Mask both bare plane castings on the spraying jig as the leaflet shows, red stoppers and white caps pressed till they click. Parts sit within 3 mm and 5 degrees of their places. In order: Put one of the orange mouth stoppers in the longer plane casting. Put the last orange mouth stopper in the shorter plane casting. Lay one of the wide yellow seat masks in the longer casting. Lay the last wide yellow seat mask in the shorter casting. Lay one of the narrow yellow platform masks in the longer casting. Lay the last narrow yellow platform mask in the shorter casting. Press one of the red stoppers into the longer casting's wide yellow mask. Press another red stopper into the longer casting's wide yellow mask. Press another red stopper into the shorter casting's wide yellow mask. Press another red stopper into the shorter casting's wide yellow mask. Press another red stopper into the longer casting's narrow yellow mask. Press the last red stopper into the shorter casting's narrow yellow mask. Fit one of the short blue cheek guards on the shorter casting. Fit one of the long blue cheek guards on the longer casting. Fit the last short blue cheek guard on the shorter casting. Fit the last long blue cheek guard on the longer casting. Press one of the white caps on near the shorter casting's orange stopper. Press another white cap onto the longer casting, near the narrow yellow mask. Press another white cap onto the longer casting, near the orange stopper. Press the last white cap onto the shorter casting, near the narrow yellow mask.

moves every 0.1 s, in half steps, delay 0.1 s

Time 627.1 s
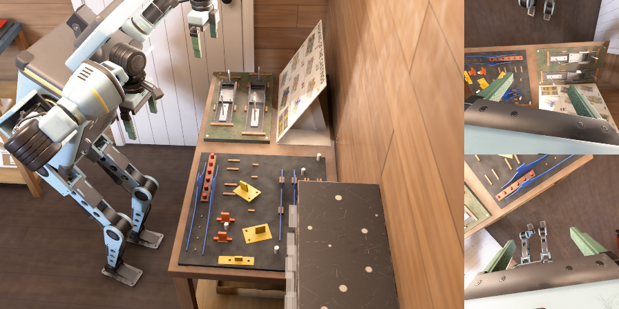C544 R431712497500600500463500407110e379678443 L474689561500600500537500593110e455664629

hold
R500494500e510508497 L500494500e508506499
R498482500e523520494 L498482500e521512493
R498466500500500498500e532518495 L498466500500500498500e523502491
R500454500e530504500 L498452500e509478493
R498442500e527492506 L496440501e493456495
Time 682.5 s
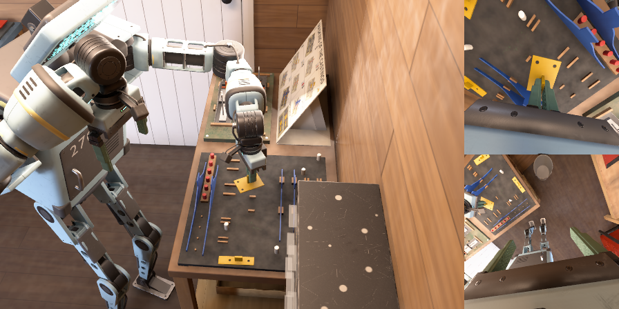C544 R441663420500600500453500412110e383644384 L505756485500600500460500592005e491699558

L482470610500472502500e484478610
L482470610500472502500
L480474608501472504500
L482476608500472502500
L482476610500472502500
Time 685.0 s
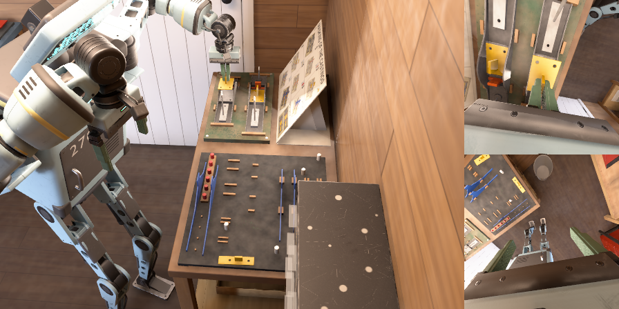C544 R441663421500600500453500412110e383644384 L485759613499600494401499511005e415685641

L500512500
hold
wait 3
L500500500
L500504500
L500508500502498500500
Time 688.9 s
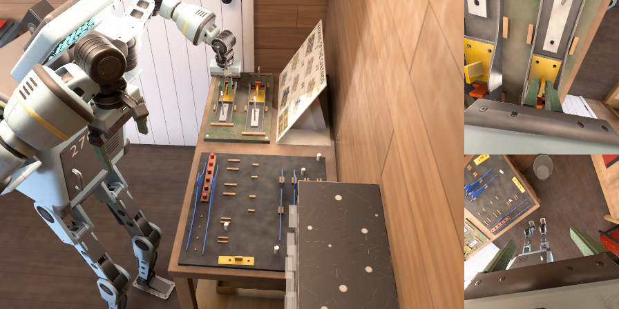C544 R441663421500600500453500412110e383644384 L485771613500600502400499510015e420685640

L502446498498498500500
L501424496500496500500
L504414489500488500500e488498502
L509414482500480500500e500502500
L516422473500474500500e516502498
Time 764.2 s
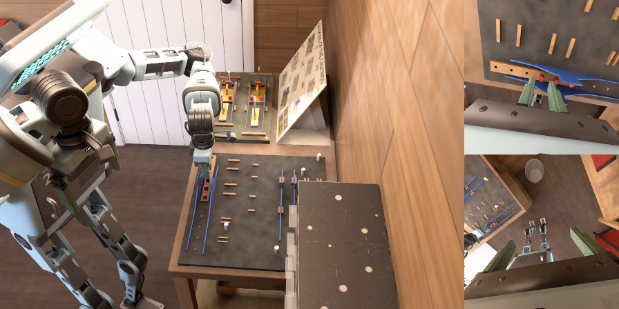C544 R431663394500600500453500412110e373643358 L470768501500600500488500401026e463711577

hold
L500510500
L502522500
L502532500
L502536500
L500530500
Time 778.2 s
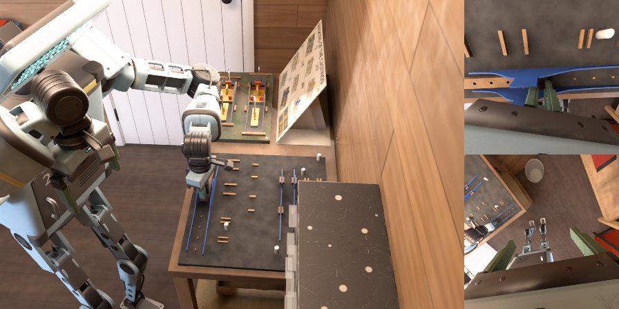C544 R431663394500600500453500412110e373643358 L468773483500600500463500407011e468721560

L509422517500502502500e510458513
L516428538500508502500
L526440563500514500500
L533454582502522500500
L540462593500530500500
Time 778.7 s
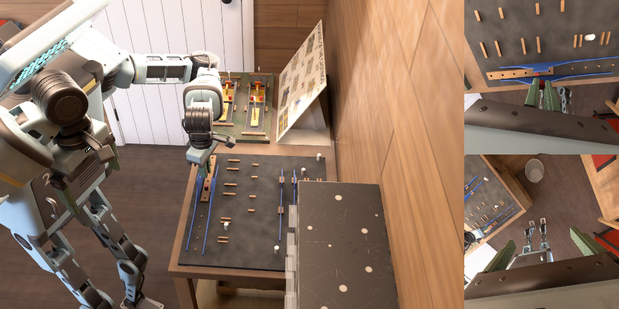C544 R431663394500600500453500412110e373643358 L472755491500600500457500410011e469710567

L543468597500536500500
L541476599500538500500
L541480601500538500500
L543482601502538500500
L543482601502540500500
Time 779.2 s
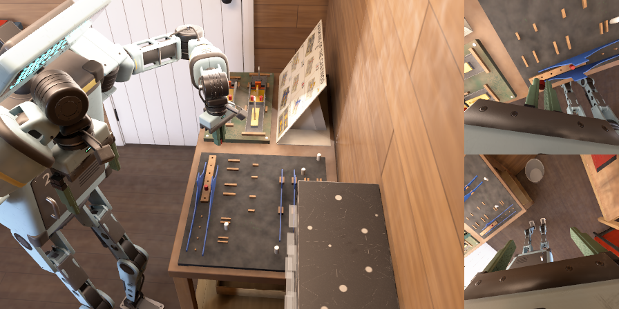C544 R431663394500600500453500412110e373643358 L483746517500600500431500428011e456698589

L543482601500540500500
L541482601500538500500
L541482601502538500500
L543484601502540500500
L543486601500540500500
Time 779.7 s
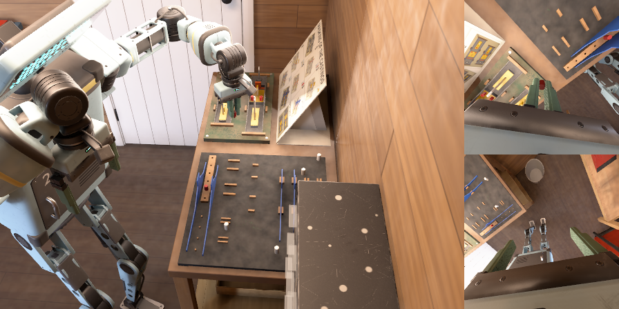C544 R431663394500600500453500412110e373643358 L494742544499600501410500457011e443688601

L541488601500538500500
L541494601500538500500
L541502599500538500500
L537516587502534500500
L532530576502528498500
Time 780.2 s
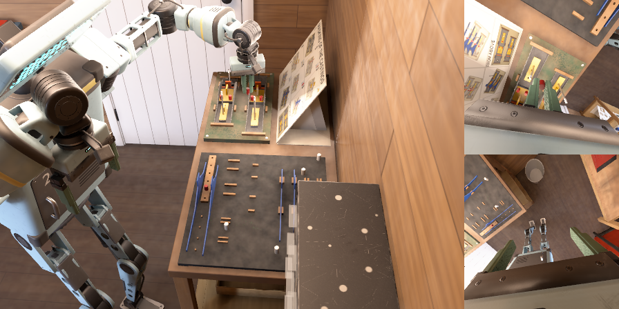C544 R431663394500600500453500412110e373643358 L506739571499600500400499491011e437684604

L525548557502522498500
L516560542502516500500
L509576521
L505586507500504500500
L500582500
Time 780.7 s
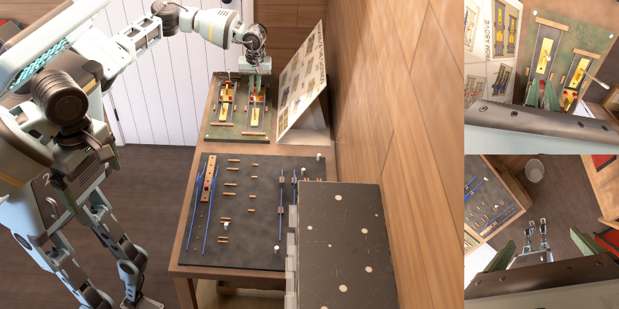C544 R431663394500600500453500412110e373643358 L512753585499600501400499509011e439686603

L500566500
L500544498500500498500
L500526500
L500510500
hold
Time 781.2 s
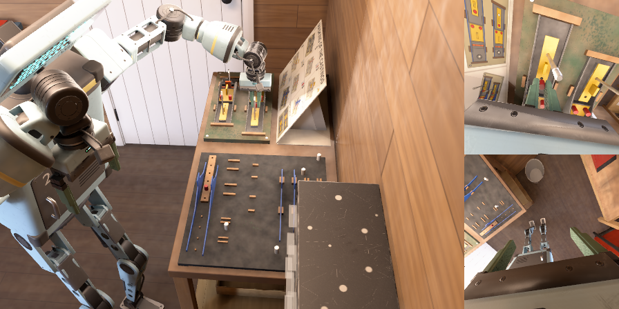C544 R431663394500600500453500412110e373643358 L512769585499600501401499510011e441689602

hold
hold
L500500500
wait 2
L500502500
L500506500
L500510502
L500512502
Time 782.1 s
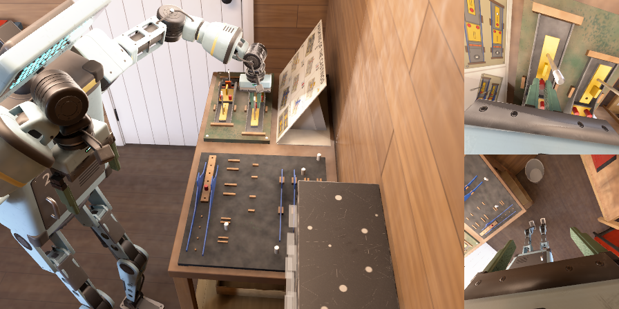C544 R431663394500600500453500412110e373643358 L512770585499600501401499510011e441690602

L500512500
L500512498
L500508500
hold
hold
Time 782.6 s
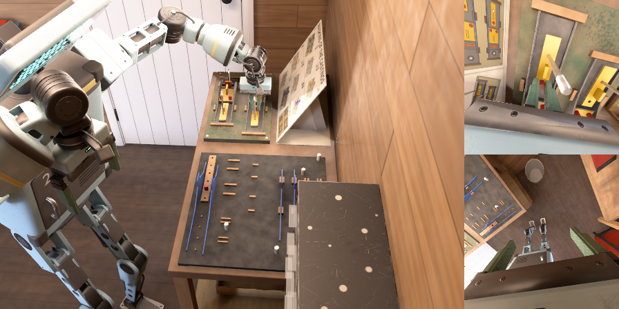C544 R431663394500600500453500412110e373643358 L512773586499600501401499510011e442691601

L500500500
L500504500
L500510500
L500512500
L500518500
L500522500
L500526500
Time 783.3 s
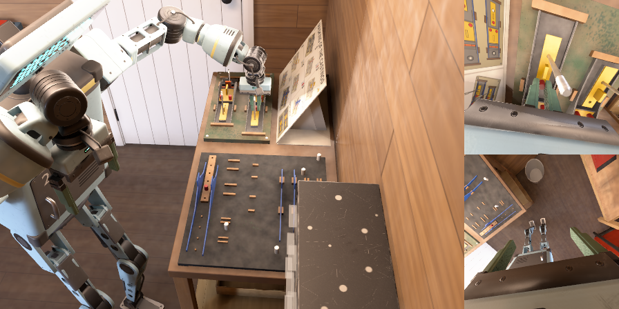C544 R431663394500600500453500412110e373643358 L512773586500600501400500510011e442691601

L502502502
L502500502
hold
hold
hold
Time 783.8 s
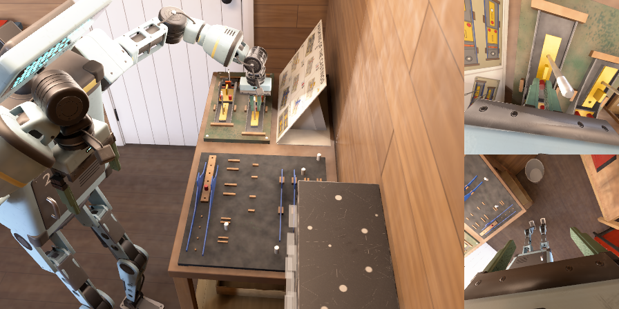C544 R431663394500600500453500412110e373643358 L512773585499600501401499510011e442691601

hold
L500498500
L500496500
hold
hold
L500496500500500500510
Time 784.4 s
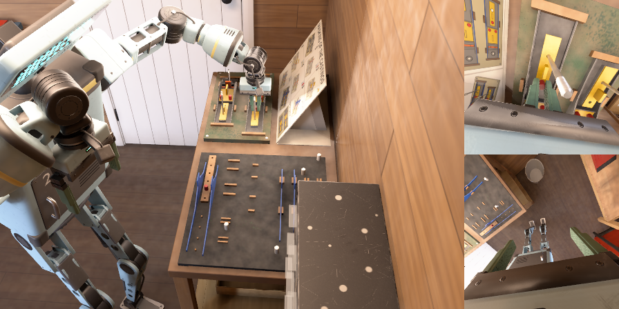C544 R431663394500600500453500412110e373643358 L512773585499600501401499510011e442691601

L500498500500502500508
hold
L500502500
L500500500
L500496500
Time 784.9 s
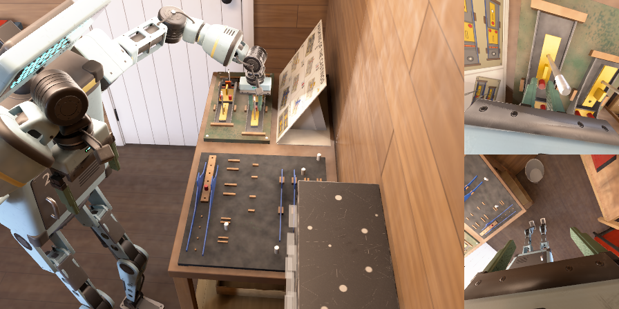C544 R431663394500600500453500412110e373643358 L512773586499600501401499511019e442691601

L500488500
L500476500
L498452498500498500500
L497430494500496500500
L495416491500490500500
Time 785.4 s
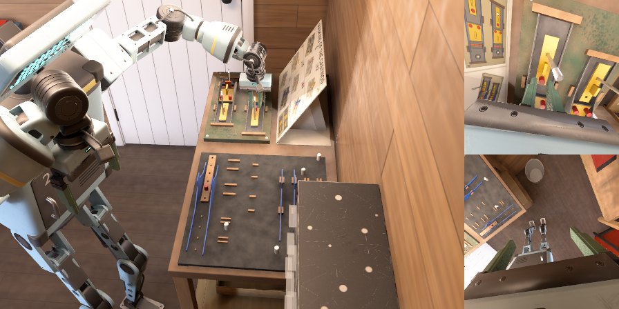C544 R431663394500600500453500412110e373643358 L512767585500600501401499510019e441689602

L491414483500484500500
L488420472500480500500
L484426462498474502507
L478432451498470500500
L473442439500466500500
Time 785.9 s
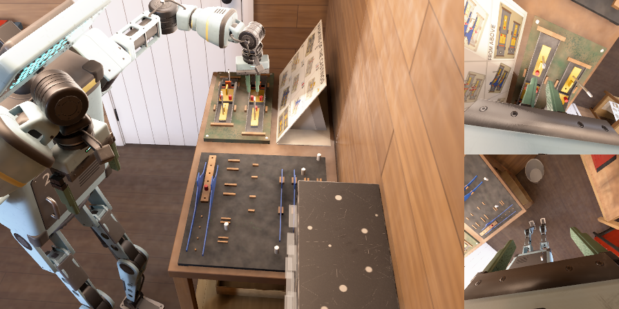C544 R431663394500600500453500412110e373643358 L509745579500600501400500494019e437683604

L468452432500466500500
L467462428500466502500
L464472420498464502500
L463480417498464500500
L463488415500464500500
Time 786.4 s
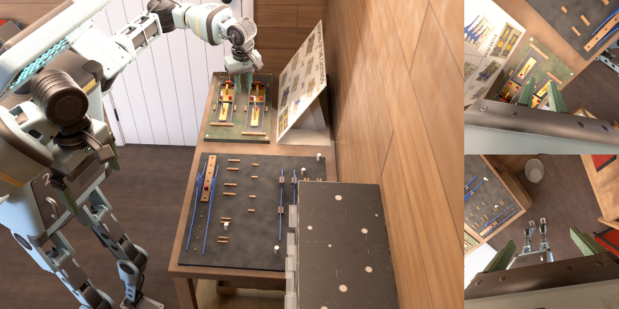C544 R431663394500600500453500412110e373643358 L501733561500600501407500463026e437683604

L461494413500464500500
L460498411498462500500
L461502413498462500500
L461508415500462502500
L461512415500462502500e547532463
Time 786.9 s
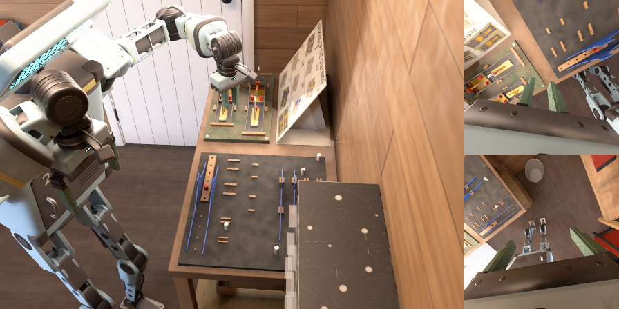C544 R431663394500600500453500412110e373643358 L490731537501600500425501434026e446689599

L463516415498464500500
L463518415498464500500
L461526417500462500500
L464534419500462500500
L466542424500464500500
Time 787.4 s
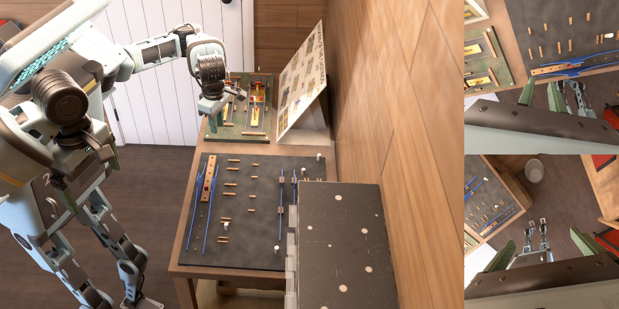C544 R431663394500600500453500412110e373643358 L479736514500600500452500412026e459699586

L467550430500464502500
L473556439498468500500
L476564449498474500500
L482570460500482500500
L485574470500486500500
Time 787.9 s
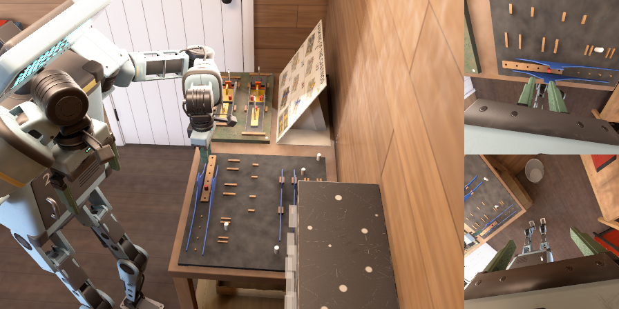C544 R431663394500600500453500412110e373643358 L471750497500600500481500402026e466711572

L491566483
L495558491498496500500
L499540496
L500524498500500500500
L500510500
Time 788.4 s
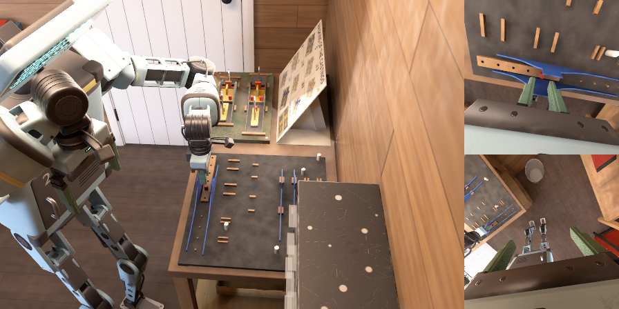C544 R431663394500600500453500412110e373643358 L469766492500600500488500401026e464719569

hold
L500500500
hold
hold
Le504486501
Le512468502
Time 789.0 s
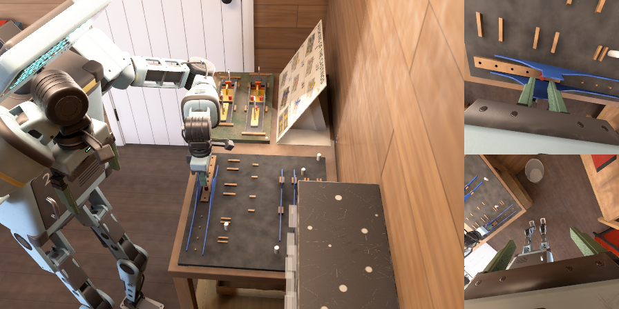C544 R431663394500600500453500412110e373643358 L469768492500600500488500401026e464720569

Le515458504
L500500500e514458502
Le514458500
Le514460500
Le514460498
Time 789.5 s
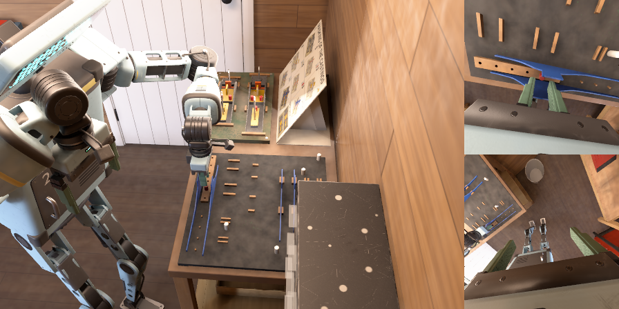C544 R431663394500600500453500412110e372643358 L469767492500600500488500401026e468710569

Le512460496
Le510460497
Le509460495
Le509460493
Le509460491
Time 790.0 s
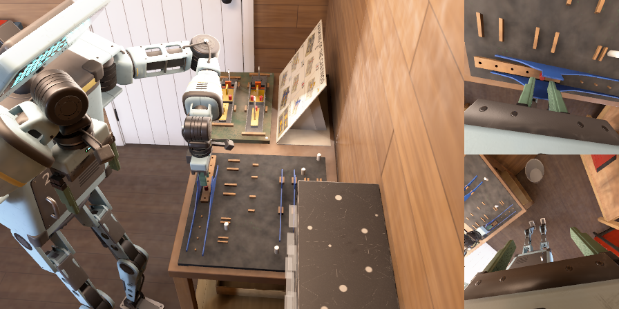C544 R431663394500600500453500412110e373643358 L469767492500600500488500401026e471699568

Le507466493
hold
hold
hold
L502510500
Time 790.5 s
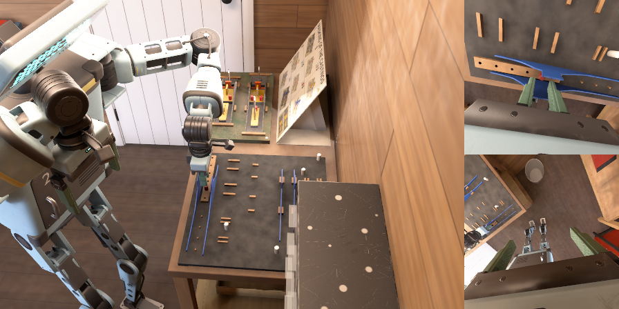C544 R431663394500600500453500412110e373643358 L469767492499600500488500401026e472693567

L502522500500500498500
L502534500
L502538500
L502532500
L500520498
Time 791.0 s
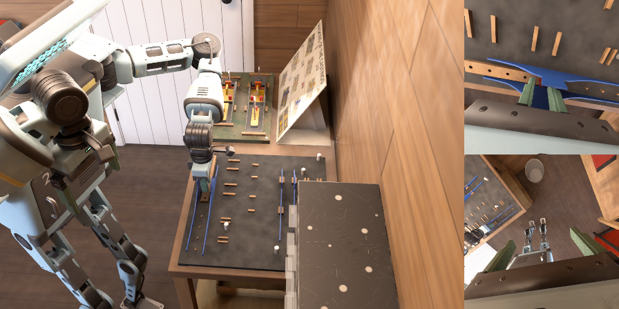C544 R431663394500600500453500412110e373643358 L469775492500600500488500401026e473696565

L500510500
hold
hold
L500500500500500500474
hold
hold
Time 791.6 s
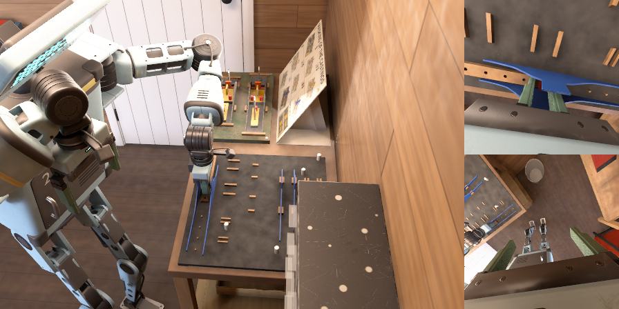C544 R431663394500600500453500412110e372643358 L469777492500600500488500401025e473697565

hold
hold
hold
L500486500
L500468500
L500444500
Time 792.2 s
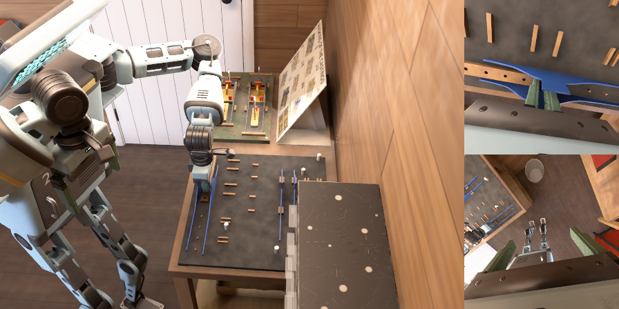C544 R431663394500600500453500412110e373643358 L469776492500600500488500401011e473697565

L500424502e498462512
L503420520500504500500
L504426542502510500500
L508440568502520502500
L510452583500530502500
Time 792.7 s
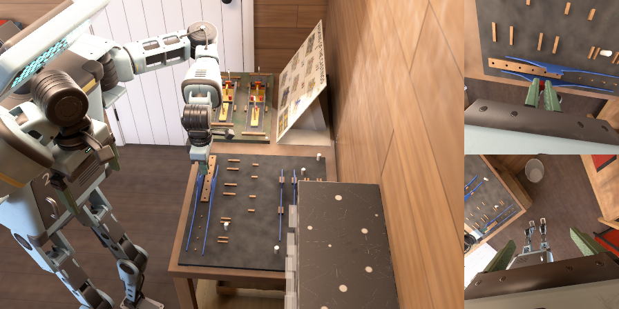C544 R431663394500600500453500412110e373643358 L470757496501600500484500401011e470688572

L511466587500536500500
L511474587500538500500
L511478585500538500500
L511482585502538500500
L511484585502540500500
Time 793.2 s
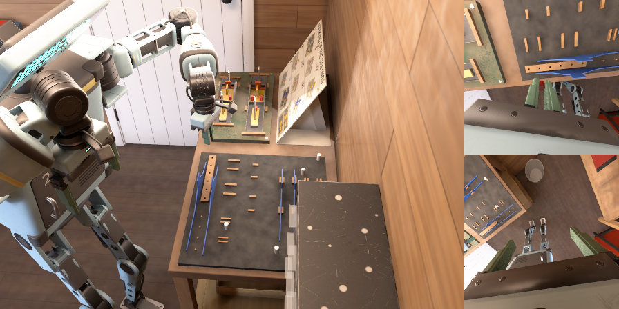C544 R431663394500600500453500412110e373643358 L473748519500600499454499411011e452687594

L511484587502540500500
L511486585500538500500
L511486585500540500500
L511486585502540500500e438514530
L511486587502538500500
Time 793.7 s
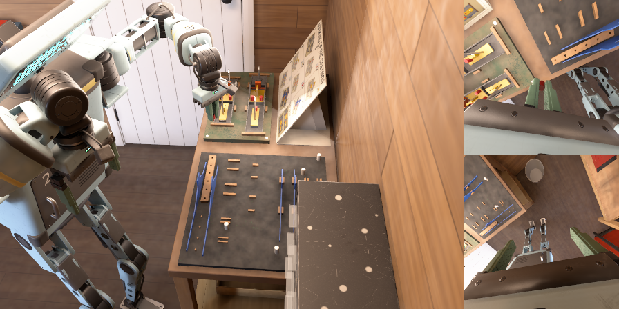C544 R431663394500600500453500412110e373643358 L476743542500600499425500434011e433688607

L511486585500538500500
L509486588500540502500
L511486585502540500500
L511490587502540500500e459510510
L511496585502540500500e465512507
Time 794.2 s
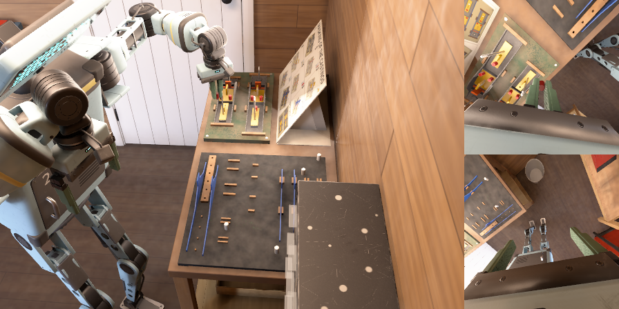C544 R431663394500600500453500412110e373643358 L479739566500600499406500465011e418691612

L511504585500538500500e472510504
L510516583500536500500
L509528575500534500500
L507546558502528500500
L506560542502520500500
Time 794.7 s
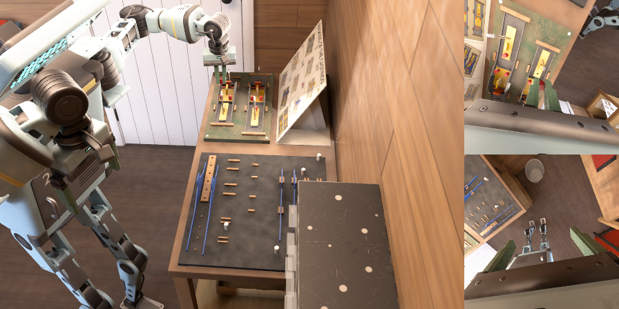C544 R431663394500600500453500412110e373643358 L482742588499600499400499499011e410693614

L506576523502512498500e494504501
L501586508500506498500e500506500
L500580502e506504499
L500564500500502500500e508502499
L500544500e506502499
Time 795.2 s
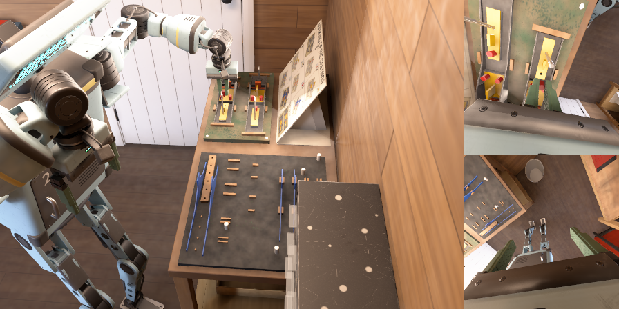C544 R431663394500600500453500412110e372643358 L483762594500600500400500510011e410693614

L500526498e502502500
L500512500
L500504500
hold
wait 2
L500502500
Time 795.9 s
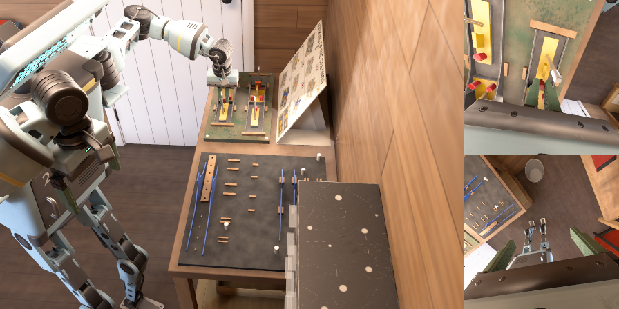C544 R431663394500600500453500412110e372643358 L483769594500600500401500511011e411694613

L500504500
L500508500
L502510502
L502510502
L500508500
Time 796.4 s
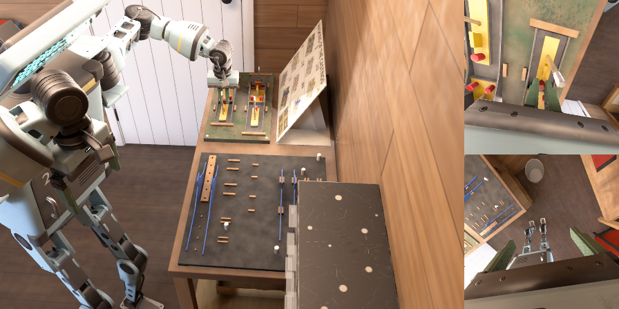C544 R431663394500600500453500412110e372643358 L483771594499600500401500511011e412693613

L500508500
L500508500
hold
L500502498
hold
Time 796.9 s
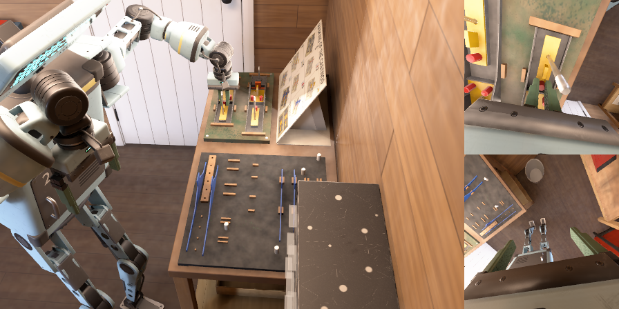C544 R431663394500600500453500412110e372643358 L483773594499600500401500511011e412693613

hold
L500500500
L500502500
L500506500
L500508500
L500512500
L500516500
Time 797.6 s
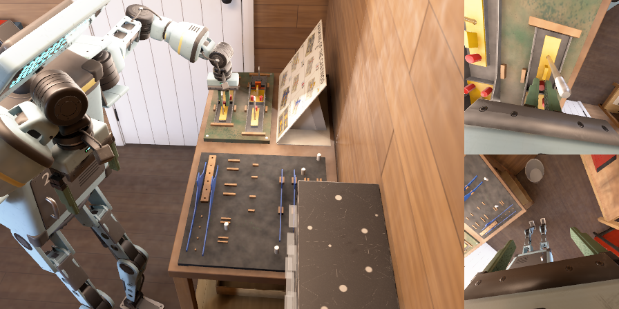C544 R431663394500600500453500412110e372643358 L483773594500600500401500511011e413693613

L500520500
L502502502
L502500500
L502500500
hold
